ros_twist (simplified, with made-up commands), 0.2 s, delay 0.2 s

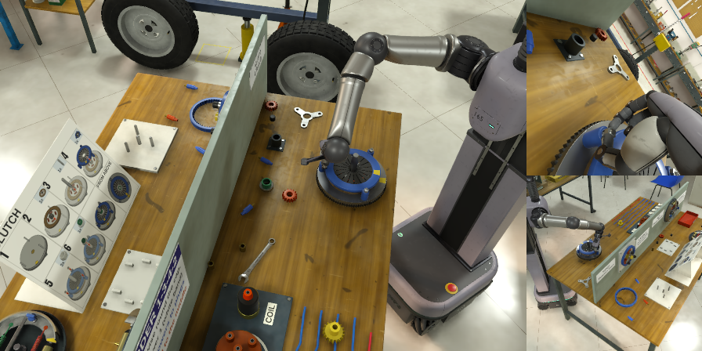R 471 -252 77, -3 -4 -100, -54 -84 5, 3, tips 15 26 90, 15 47 92, 6 37 54, -8 34 48. Base. Camera 1164 490 1244, -34 -53 -78, -84 54 0

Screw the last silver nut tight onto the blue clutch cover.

twist: {linear: {x: 0.003, y: 0.005, z: 0.000}, angular: {x: -0.01, y: 0.00, z: -2.03}}
gripper: {position: 0.000}
thumb: {thumb_x: -0.005, thumb_y: 0.000, thumb_z: 0.000}
index: {index_x: 0.000, index_y: 0.000, index_z: 0.000}
middle: {middle_x: 0.000, middle_y: 0.001, middle_z: -0.006}
ring: {ring_x: 0.000, ring_y: 0.006, ring_z: -0.005}
cmd_vel: {linear: {x: 0.000, y: 0.000}, angular: {z: 0.00}}
